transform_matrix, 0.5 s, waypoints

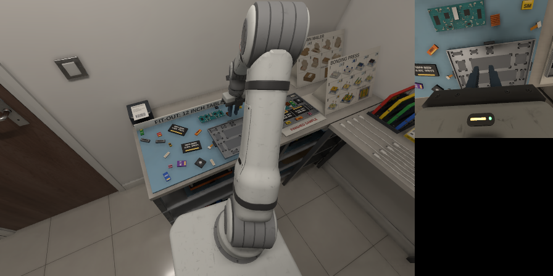R 545 -173 124, -1 -1 -100, 9 -100 0, 22. Base. Head -17 52. Camera -4 128 697, 59 -18 -78, -29 -96 0
matrix: 0.995 0.095 -0.009 0.545 0.095 -0.995 -0.005 -0.173 -0.010 0.004 -1.000 0.124; gripper: 0.022
base: 0.000 0.000 0.000
head: -0.299 0.899

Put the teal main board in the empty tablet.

matrix: 0.992 0.128 -0.005 0.667 0.128 -0.992 -0.003 -0.101 -0.005 0.003 -1.000 0.060
